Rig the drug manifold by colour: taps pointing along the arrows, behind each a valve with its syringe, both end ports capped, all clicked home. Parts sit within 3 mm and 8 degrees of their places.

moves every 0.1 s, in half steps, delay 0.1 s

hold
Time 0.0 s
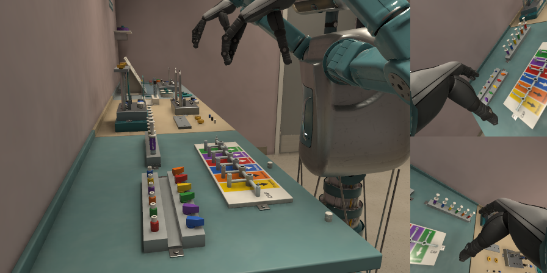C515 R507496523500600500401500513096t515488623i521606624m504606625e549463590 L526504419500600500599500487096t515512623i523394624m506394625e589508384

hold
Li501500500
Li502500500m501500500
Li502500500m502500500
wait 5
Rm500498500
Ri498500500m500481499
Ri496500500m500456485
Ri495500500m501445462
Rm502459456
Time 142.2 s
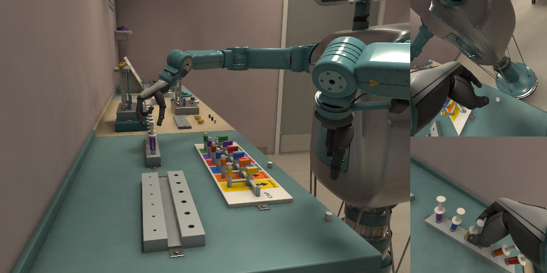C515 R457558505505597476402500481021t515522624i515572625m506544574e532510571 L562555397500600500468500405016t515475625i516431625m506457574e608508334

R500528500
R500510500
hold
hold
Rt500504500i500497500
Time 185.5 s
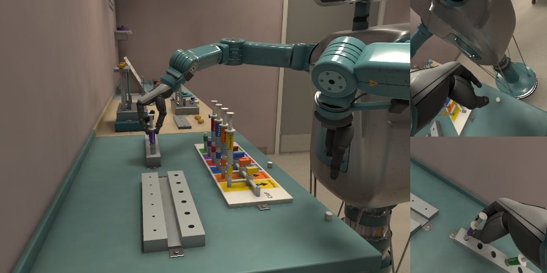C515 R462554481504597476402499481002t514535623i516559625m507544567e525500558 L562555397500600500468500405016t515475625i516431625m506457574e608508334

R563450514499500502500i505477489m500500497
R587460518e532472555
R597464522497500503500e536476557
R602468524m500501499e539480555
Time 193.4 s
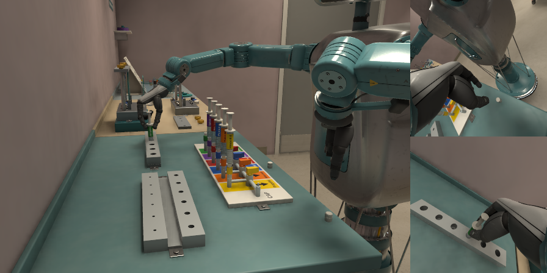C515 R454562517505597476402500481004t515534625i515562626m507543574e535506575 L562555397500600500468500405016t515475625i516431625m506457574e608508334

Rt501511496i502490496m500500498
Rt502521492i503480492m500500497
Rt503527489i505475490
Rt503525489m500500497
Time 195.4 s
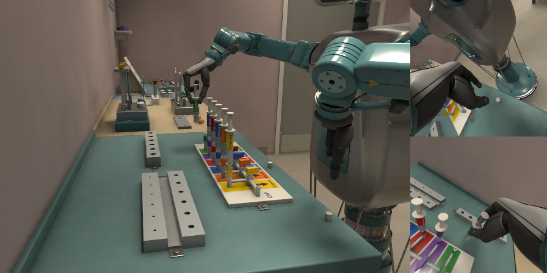C515 R497539504500596474402495481001t516536624i515561625m507545563e550495589 L562555397500600500468500405016t515475625i516431625m506457574e608508334

R520518493
hold
hold
hold
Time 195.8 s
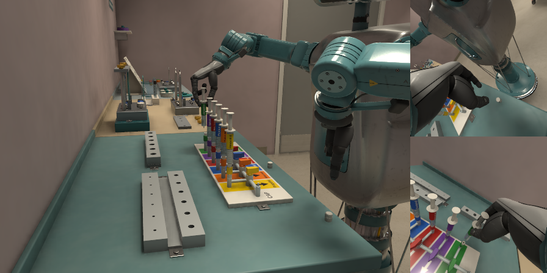C515 R499541503501596473402496481001t516536624i515561625m507545563e550496589 L562555397500600500468500405016t515475625i516431625m506457574e608508334

R507510503501500503500
R513518505502500507500
R511518504
R506514502
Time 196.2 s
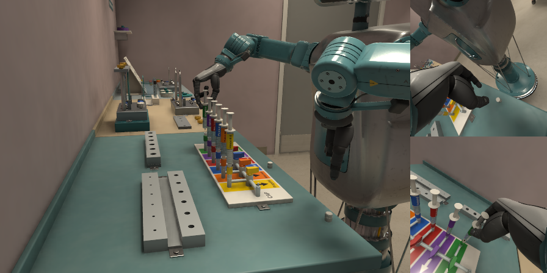C515 R501543504498597474402493480001t516536624i515561625m507545563e551498590 L562555397500600500468500405016t515475625i516431625m506457574e608508334

R500514500
R500514500
hold
hold
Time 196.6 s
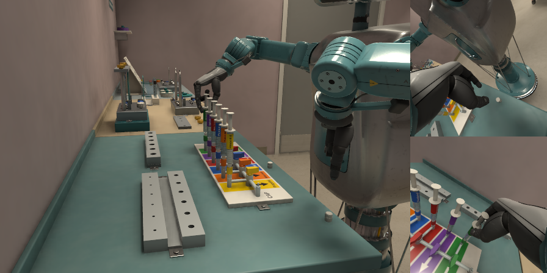C515 R501546504498597474402493481001t516536624i515561625m507545563e551499591 L562555397500600500468500405016t515475625i516431625m506457574e608508334

hold
R500506500t504531485i507468484
R500510500t504533483i507467482
R500512500t504534483i507466482
R502516501
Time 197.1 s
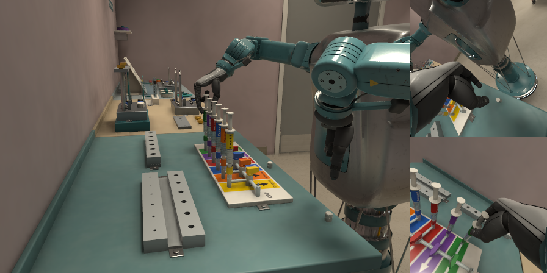C515 R501546504498596474402492480001t516537624i516561625m507545563e551499591 L562554397500600500468500405016t515475625i516431625m506457574e608508334

R502520501
R502522501
R502526501
R501528503
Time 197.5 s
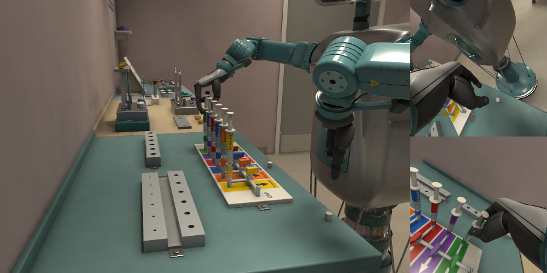C515 R501547503497596473402491480001t516537624i516561625m507545563e551500591 L562555397500600500468500405016t515475625i516431625m506457574e608508334

R501528503
R501530503
hold
R501530503503502497500
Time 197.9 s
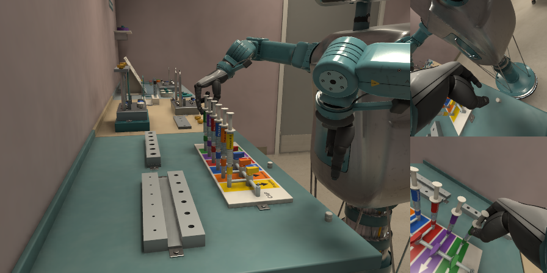C515 R501547503496596473402491480000t516537623i516561625m507545563e551500591 L562555397500600500468500405016t515475625i516431625m506457574e607508334

hold
R502528501
Rt502526488i505473488
R500520500t501509497i502490497
R500512500t500499500i500501500
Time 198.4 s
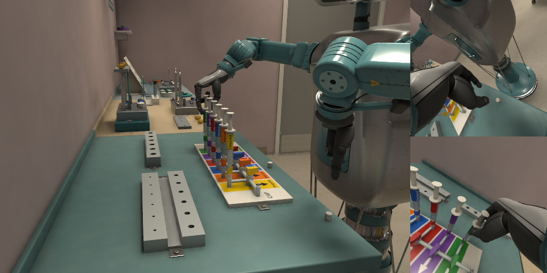C515 R501547504496596474402490481000t516537623i516561625m507545563e551500591 L562555397500600500468500405016t515475625i516431625m506457574e607508334

R500506500501500496500
R500498500t500498500i500501500
R500494500t500498500i500501500
R498494499t500493500i500505500m500500502
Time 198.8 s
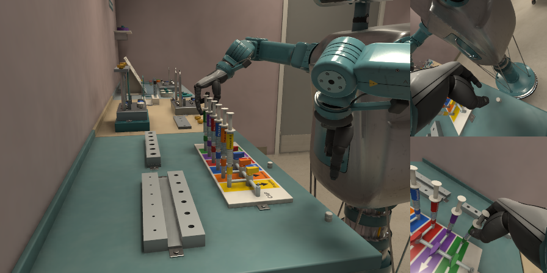C515 R501547504498597474402492481005t516535624i516564625m507545563e551500591 L562555397500600500468500405016t515475625i516431625m506457574e608508334

R498496499t499487501i499511500m500499506
R500494500i499509500
R500480500i500504500m499500506
R500460500i500499500m499500506e504478500 Le499500502
